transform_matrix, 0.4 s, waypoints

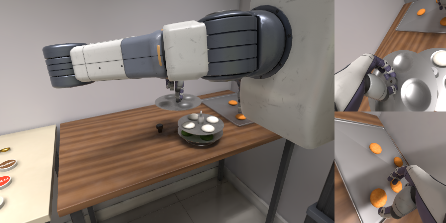R 477 -271 70, 0 -1 -100, 49 -87 1, 66, tips 15 6 125, 24 87 125, 6 87 125, -10 40 66, -21 39 59. L 488 88 185, 1 0 -100, -82 57 0, 16, tips 15 -32 124, 24 -62 125, 6 -64 125, -10 -43 56, -22 -41 51. Base. Camera -208 463 484, 83 -38 -42, -43 -90 -3
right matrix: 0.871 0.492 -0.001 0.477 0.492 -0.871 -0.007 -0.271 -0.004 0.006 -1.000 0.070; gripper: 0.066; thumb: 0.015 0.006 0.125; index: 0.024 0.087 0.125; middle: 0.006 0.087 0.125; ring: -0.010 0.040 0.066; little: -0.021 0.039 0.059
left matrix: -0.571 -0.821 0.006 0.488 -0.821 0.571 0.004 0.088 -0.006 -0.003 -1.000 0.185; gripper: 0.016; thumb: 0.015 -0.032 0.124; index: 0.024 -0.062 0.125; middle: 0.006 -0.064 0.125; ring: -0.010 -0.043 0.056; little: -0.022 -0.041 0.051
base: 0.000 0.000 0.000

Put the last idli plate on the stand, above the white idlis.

right matrix: 0.871 0.492 -0.001 0.477 0.492 -0.870 -0.006 -0.271 -0.004 0.005 -1.000 0.070; thumb: 0.015 0.007 0.125; ring: -0.010 0.040 0.065
left matrix: -0.713 -0.702 -0.001 0.436 -0.702 0.713 0.002 0.018 -0.001 0.002 -1.000 0.174; gripper: 0.001; thumb: 0.018 -0.060 0.112; index: 0.021 -0.047 0.119; middle: 0.005 -0.049 0.118; little: -0.021 -0.041 0.051
